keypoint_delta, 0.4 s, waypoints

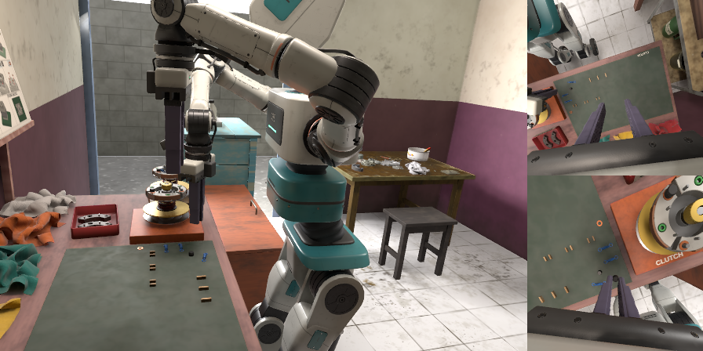R -152 421 976, 0 100 0, 26 0 97, 13. L -147 191 684, 0 100 0, 10 0 -99, 44. Base. Camera 1368, 2 29 96, 100 -7 0

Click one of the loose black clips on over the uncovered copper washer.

R478428546503500514497500488 L500500500 B500500500
